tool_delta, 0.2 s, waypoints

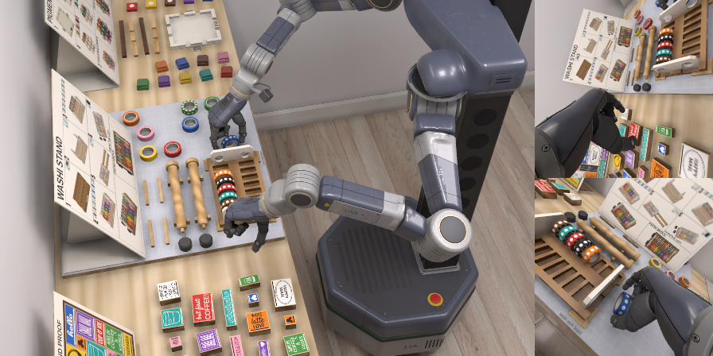R -126 1432 1322, 8 98 -16, -90 0 -44, 35, tips 15 12 125, 15 82 126, 7 43 74, -10 41 65, -21 39 59. L -76 1314 928, -19 94 -28, 83 0 -55, 34, tips 15 -13 124, 15 -80 126, 6 -44 74, -10 -40 66, -21 -39 60. Base. Camera 1476, -1 77 64, 100 2 0

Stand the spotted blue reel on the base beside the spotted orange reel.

R497498500500501500493t500504500i500496500m500500500r500500500l500500500 L500500501500499500501t500500500i500499500m500500499r500500499l500500500 B500500500
